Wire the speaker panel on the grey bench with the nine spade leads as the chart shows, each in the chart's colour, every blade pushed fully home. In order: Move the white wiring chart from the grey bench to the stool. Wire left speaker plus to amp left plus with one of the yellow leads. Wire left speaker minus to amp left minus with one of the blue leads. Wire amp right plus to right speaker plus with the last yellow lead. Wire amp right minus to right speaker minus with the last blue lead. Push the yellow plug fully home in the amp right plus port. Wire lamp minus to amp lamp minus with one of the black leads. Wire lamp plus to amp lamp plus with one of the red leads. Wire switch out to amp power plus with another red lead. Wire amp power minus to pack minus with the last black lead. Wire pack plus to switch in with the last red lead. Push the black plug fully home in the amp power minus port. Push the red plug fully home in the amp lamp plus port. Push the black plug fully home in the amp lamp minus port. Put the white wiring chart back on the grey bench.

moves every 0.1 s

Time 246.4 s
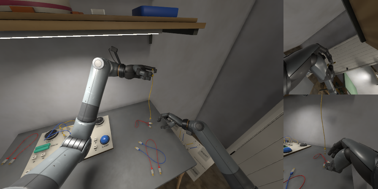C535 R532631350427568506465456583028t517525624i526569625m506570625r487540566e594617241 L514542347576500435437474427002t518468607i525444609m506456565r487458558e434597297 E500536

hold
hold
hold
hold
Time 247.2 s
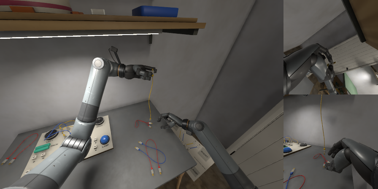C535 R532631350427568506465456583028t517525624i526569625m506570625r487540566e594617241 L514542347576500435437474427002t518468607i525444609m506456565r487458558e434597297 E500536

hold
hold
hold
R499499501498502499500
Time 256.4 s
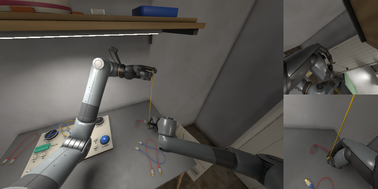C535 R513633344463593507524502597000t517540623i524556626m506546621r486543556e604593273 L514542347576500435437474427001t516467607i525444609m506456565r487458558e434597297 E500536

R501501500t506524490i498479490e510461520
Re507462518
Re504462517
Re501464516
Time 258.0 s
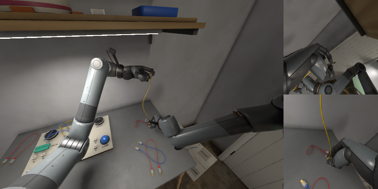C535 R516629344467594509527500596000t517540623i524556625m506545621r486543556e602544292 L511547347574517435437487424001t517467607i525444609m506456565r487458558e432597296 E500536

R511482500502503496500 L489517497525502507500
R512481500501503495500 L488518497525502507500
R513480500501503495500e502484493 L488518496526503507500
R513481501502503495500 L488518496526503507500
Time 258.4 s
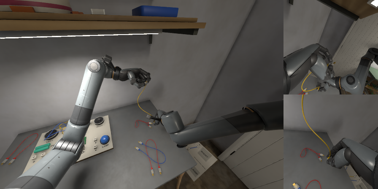C535 R521621345473596512531497595000t517540623i524556625m506545621r486543556e604538289 L506555346570544444435507425001t517467607i525444609m506456565r487458558e427598295 E500536

R512482500502503495500 L489517496526502507500
R512481501502503495500 L488518496526502507500
R512480500502503495500 L488518496526503507500
R513481500502503495500 L488519495526503507500
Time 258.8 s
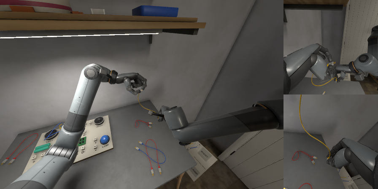C535 R527612345482597517535491593000t517540623i524556625m506545621r486543556e606533285 L500564345562571467430531436001t517467607i525444609m506456565r487458558e422601290 E500536

R513481500502503495500 L489519495525502507500
R512481501501504495500e501488493 L489520495525502507500
R511480501501504495500e500487494 L490521495524502507500
R508477501502504494500e498487496 L493524496520501507500
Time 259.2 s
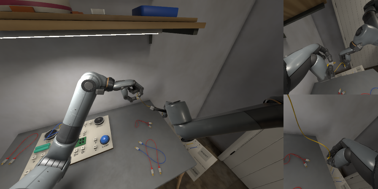C535 R533604346490598520539486591000t517540623i524556625m506545621r486543556e607529282 L495574344554584494424545453001t517467607i525444609m506456565r487458558e416606283 E500536

R505472501503504493500 L498529496514500507500
R501466501503504492500 L505535496507498506500
R498462501503505492500 L510539496501496505500
R495459501503506492500e485479504 L513542497497495505500e505513484
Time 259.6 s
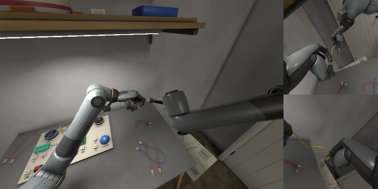C535 R533588346502597524543477587000t517540623i524556625m506545621r486543556e604523281 L498590343546589503422542453001t517467607i525444609m506456565r487458558e414611274 E500536

R493457502503506491500e481476505 L515544497494494505500
R493456502503506491500e480477505 L516544497493494505500
R493457501503506491500e481480504 L516544497494494505500
R494461501503505492500e482482503 L515540497495495505500
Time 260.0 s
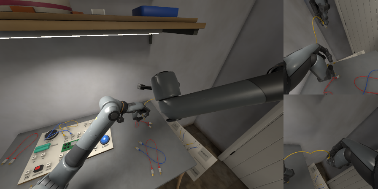C535 R531570347517595528547468582000t517540623i524556625m506545621r486543556e597513283 L504609341539592498424532443001t517467607i525444609m506456565r487458558e417616269 E500536

R495467501502504493500e484485502 L512534497496496504500
R496476501502503495500 L509524498497497503500
R497485500501502497500 L506516499498498502500
R499492500501501498500 L503508500499499501500
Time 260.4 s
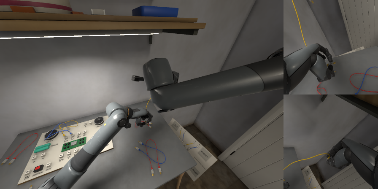C535 R530560347524593529548463579000t517540623i524556625m506545621r486543556e592508284 L508619341536593496425526439001t517467607i525444609m506456565r487458558e420618266 E500536

hold
R500500500 L500500500500499500500
hold
hold
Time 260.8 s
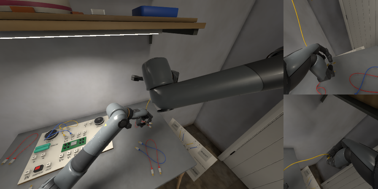C535 R530560347524592529548462579000t517540623i524556625m506545621r486543556e591508284 L508619341536593496426526438001t517467607i525444609m506456565r487458558e420619266 E500536

Lt502496499i500504499
Lt502499502i500501502
Lt501507510i501485514m500500502r500501501
Lt498525516i503464516m500500506r500501504
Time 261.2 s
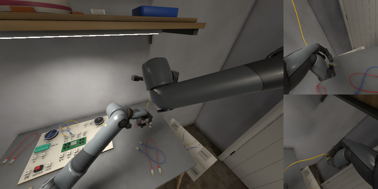C535 R530560347524592529548462579000t517540623i524556625m506545621r486543556e591508284 L508619341536593496426526438009t518471614i525435619m506456566r487458559e420619266 E500536

Lt499539513i504455510m500501508r500502506
Lt500535505m500500507r500502507
Lt501521498r500501505
Lt500510498i500496499
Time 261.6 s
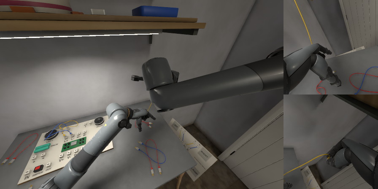C535 R530560347524592529548462579000t517540623i524556625m506545621r486543556e591508284 L508619341536593496426526438066t517510623i529398625m506456574r487460566e420619266 E500536

Lm500500501
hold
hold
hold
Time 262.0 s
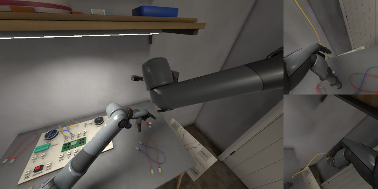C535 R530560347524592529548462579000t517540623i524556625m506545621r486543556e591508284 L508619341536593496426526438071t517513622i529395624m506456575r487460567e420619266 E500536

hold
hold
hold
hold
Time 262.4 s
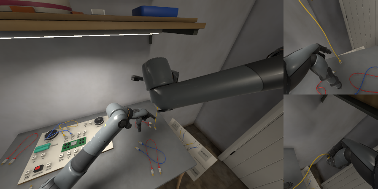C535 R530560347524592529548462579000t517540623i524556625m506545621r486543556e591508284 L508619341536593496426526438071t517513622i529395624m506456575r487460567e420619266 E500536

L499501499500497499500
L497503499500494497500
L495506498501489494500
Ri498479490 L492508497502484492500
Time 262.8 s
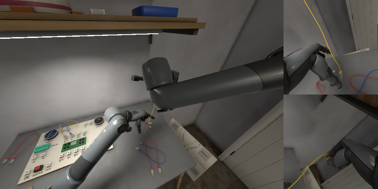C535 R530560347524593529548462579000t517540623i524556625m506545621r486543556e591508284 L506621340542591502436531430071t517513622i529395624m506456575r487460567e420621260 E500536

L491510496502480490500
L491512496502477488500
L491513496502476488500
L490513495502475488500e531509444
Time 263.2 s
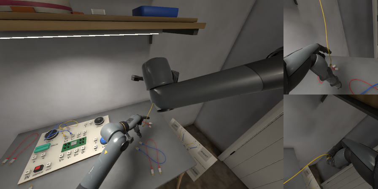C535 R530560347524592529548462579000t517540623i524555625m506545621r486543556e591508284 L503625340554582520469541414071t517513622i529395624m506456575r487460567e428627239 E500536

L490513495502475488500e530503447
L492513496502476488500e531498453
L493512496502479489500e532495460
L495511496502482491500e532494467
